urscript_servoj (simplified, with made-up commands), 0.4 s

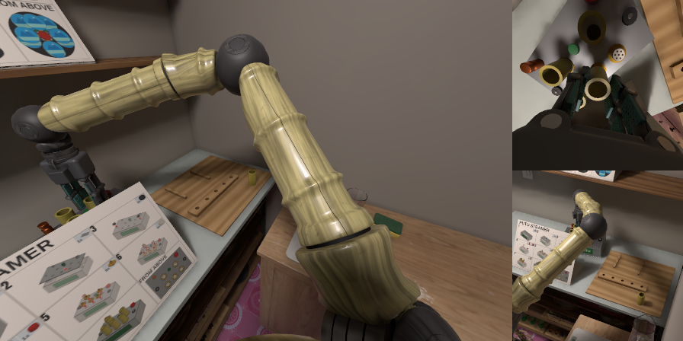R joints 125 13 61 89 -54 -74 87, 749 92 188, 0 0 -100, -43 -90 0, 35. Torso joints 536. Base. Camera 121 -54 573, 66 -50 -56, -60 -80 0
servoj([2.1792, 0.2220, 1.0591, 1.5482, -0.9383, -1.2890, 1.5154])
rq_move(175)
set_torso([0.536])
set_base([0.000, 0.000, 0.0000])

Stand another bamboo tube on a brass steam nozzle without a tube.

servoj([2.1748, 0.2205, 1.0512, 1.5539, -0.9420, -1.2765, 1.5174])
rq_move(254)
set_base([0.000, 0.000, 0.0001])
